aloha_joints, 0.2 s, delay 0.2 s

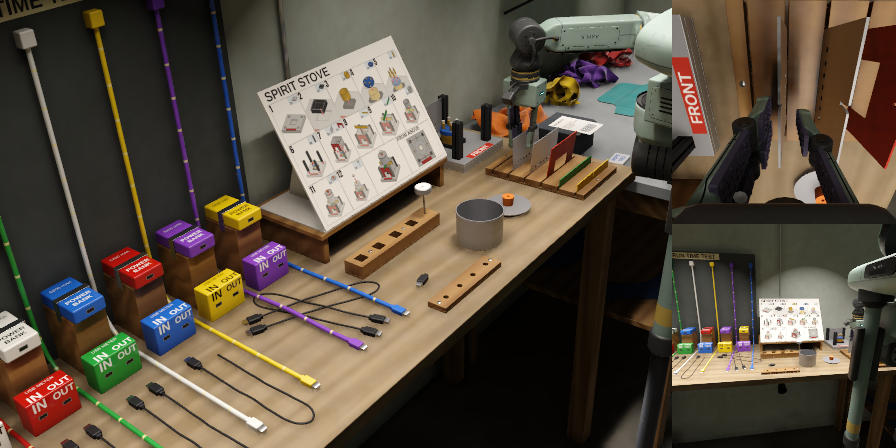R joints 71 108 -75 122 -67 92 -47, 606 -41 942, 0 0 -100, -98 -18 0, 24. Torso joints 619. Base. Camera -483 1326 1703, 70 -52 -49, -63 -78 -8
[1.247, 1.890, -1.306, 2.134, -1.167, 1.613, -0.812, 0.20, 0.619, 0.000, 0.000, 0.000]

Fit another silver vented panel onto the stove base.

[1.249, 1.886, -1.311, 2.141, -1.173, 1.607, -0.810, 0.00, 0.619, 0.000, 0.000, 0.000]
